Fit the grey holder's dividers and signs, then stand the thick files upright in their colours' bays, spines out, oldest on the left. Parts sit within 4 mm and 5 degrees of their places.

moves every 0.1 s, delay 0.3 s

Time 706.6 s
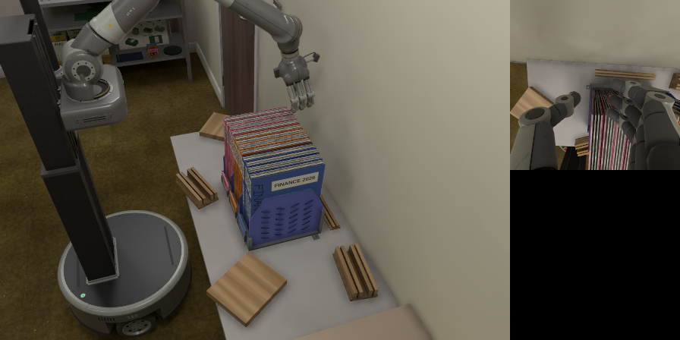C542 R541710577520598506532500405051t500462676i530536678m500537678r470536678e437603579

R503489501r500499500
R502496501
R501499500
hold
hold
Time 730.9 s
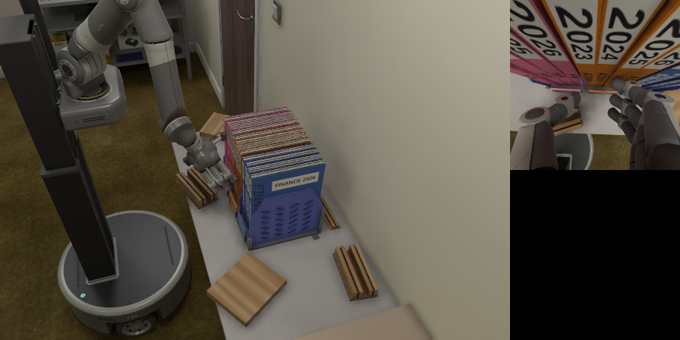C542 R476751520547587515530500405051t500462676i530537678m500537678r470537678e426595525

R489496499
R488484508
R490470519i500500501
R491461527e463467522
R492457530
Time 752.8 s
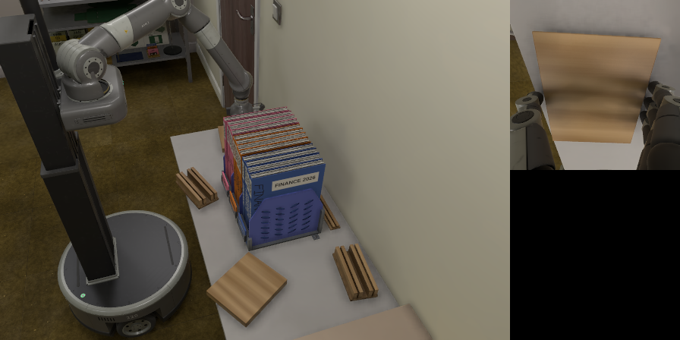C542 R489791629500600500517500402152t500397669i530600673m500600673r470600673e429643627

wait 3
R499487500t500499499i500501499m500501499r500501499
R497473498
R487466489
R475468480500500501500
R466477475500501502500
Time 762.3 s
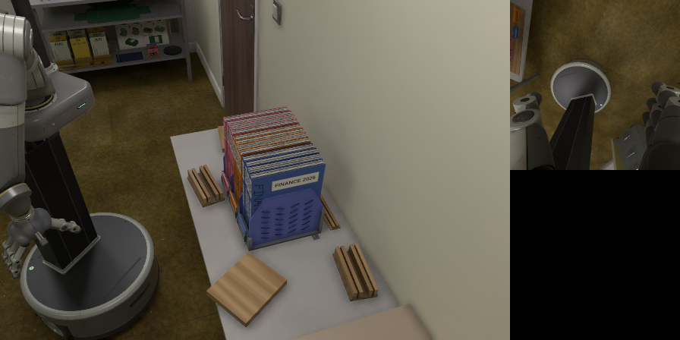C542 R344767450498599511426506433152t500396668i530603671m500603671r470603671e366606471

B562499487
B557499489
B551499489
B543499491
B534499494
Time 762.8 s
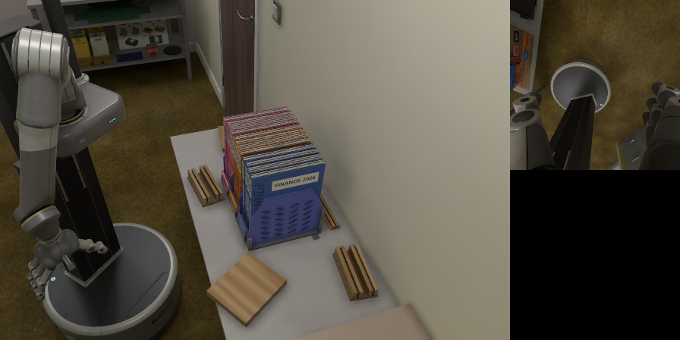C542 R370767431498599512423506437152t500396668i530603671m500603671r470603671e393606451

R499500501 B523499496
B512499499
hold
hold
hold
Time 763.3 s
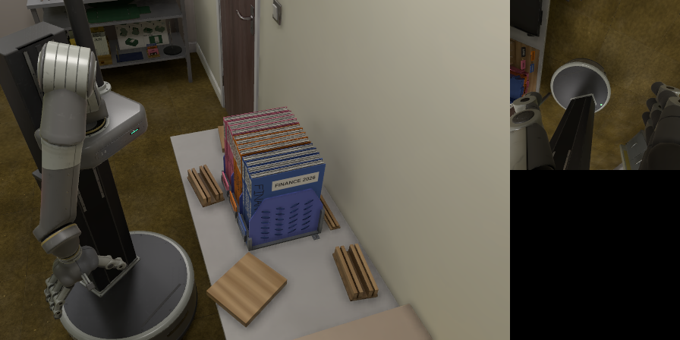C542 R385767418499599512420506440152t500396668i530603671m500603671r470603671e409606438

hold
R511501501500495500500t500495497i500505497m500504497r500504497 B500500500
R523501503500490499500t500494495i500506495m500506495r500506495
R533502504499486499500i500505496m500505496r500505496
R538502505499482499500
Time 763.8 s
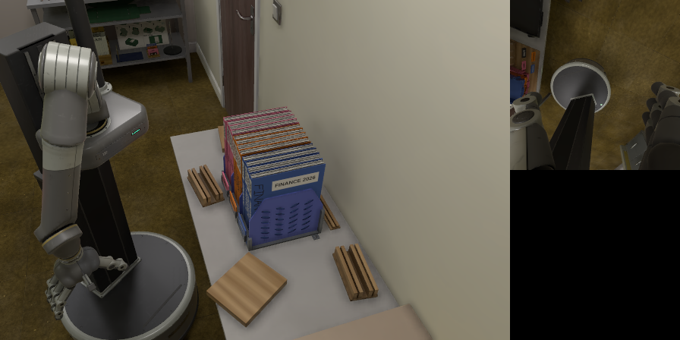C542 R386767418499599512421506440152t500396668i530603671m500603671r470603671e410606438

R541502506499481499500t500498499
R542503506499482499500
R541503506499482499500
R541502505499481499500
R541502505500481498500
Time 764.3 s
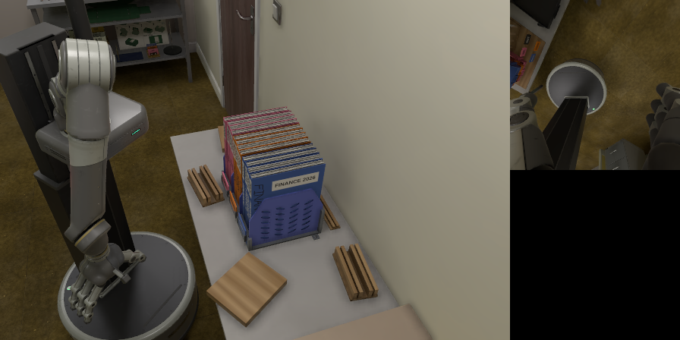C542 R404768420497599510441506420152t500390664i530608666m500608666r470608666e419606443

R541502505500482498500
R541502505499482499500
R541503505499482499500
R541503506499482498500
R540502505499482498500
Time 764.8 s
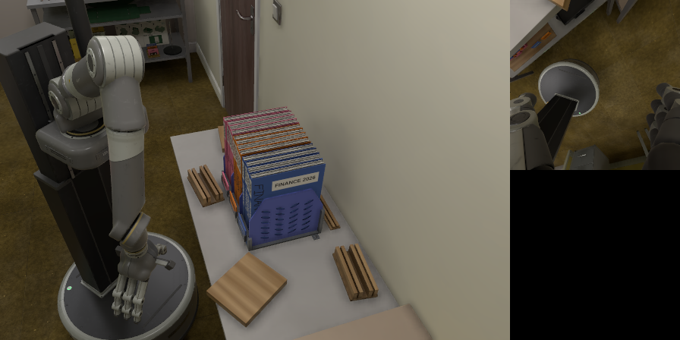C542 R427769424497600508474506404152t500389664i530608666m500608666r470608666e431607451

R541502505499481499500
R541502505499481499500
R541503505499482498500
R541503505499482498500
R541502505499482499500
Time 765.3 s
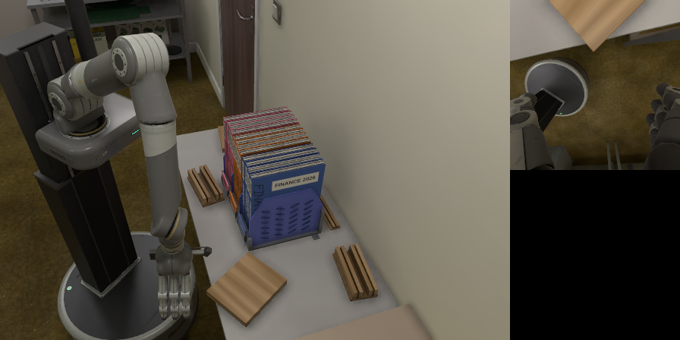C542 R450771426496600505510505401152t500389664i530608666m500608666r470608666e441611460

R541502506499482499500
R541502505499482498500
R540503505500481498500
R540502505499482498500
R539502505499483498500
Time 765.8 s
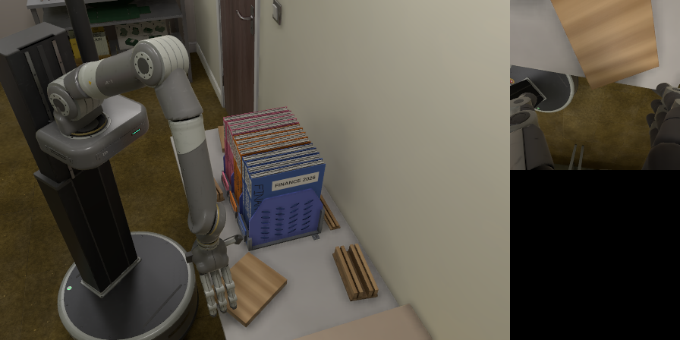C542 R473772430497600502544503410152t500389664i530608666m500608666r470608666e450616468

R531502504499486499500
R522501503500490499500
R512500501500495499500
R504500500
hold
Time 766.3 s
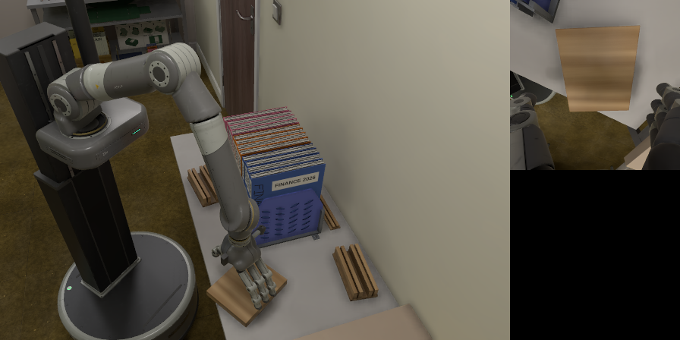C542 R494774432499600500571501430152t500389664i530608666m500608666r470608666e455623471

hold
hold
R499500499500499500500
R500501500
R501509502
R502519505
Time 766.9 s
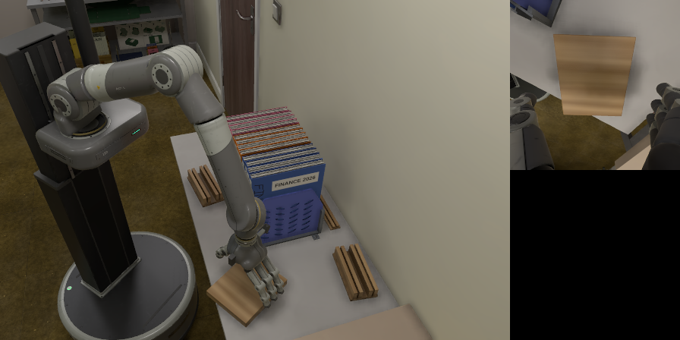C542 R497774433500600500575500433152t500389664i530608666m500608666r470608666e456624471

R503526506
R503528506t500504503i500497503m500497503r500497503
R502523505500499499500t500505503i500499501m500498501r500498501
R501516503t500503502i500497502m500497502r500497502
R500512500t500505503i500497502m500497502r500497502
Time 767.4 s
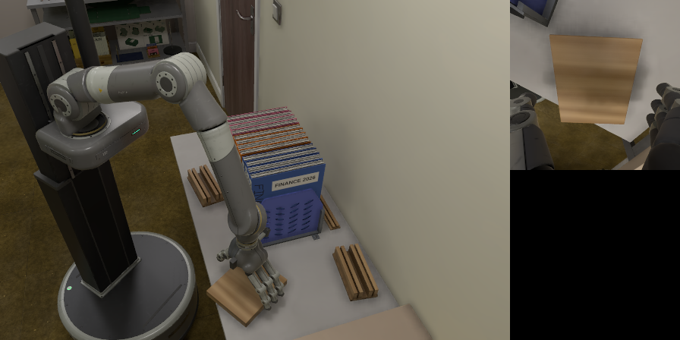C542 R498781434499600500575501434152t500389664i530608666m500608666r470608666e458629471

R500510500t500500501i500499501m500499501r500499501
R500506500t500502501i500498501m500499501r500499501
Rt500499499i500501500m500501500
Ri500501500
Rt500501501i500497502m500497502r500497502
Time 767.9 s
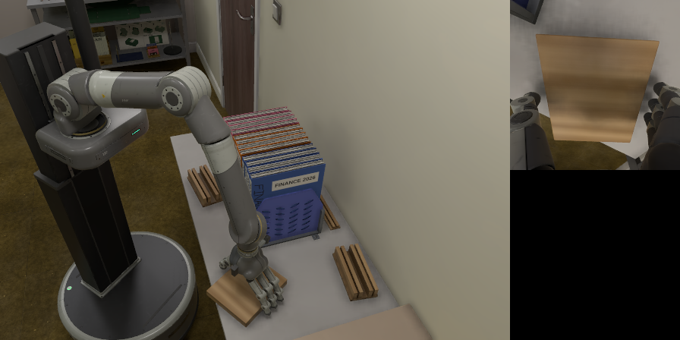C542 R499791436500600500576500435152t500394667i530605669m500605669r470605669e460637469

R500500500i500497501r500498501
Rt500501501i500497502r500498501
Rt500502501i500497502m500497502r500498501
Rt500507504i500495503m500494503r500495503
Rt500502501i500499500m500499500r500500501
Rt500504503i500498501m500498501r500499501
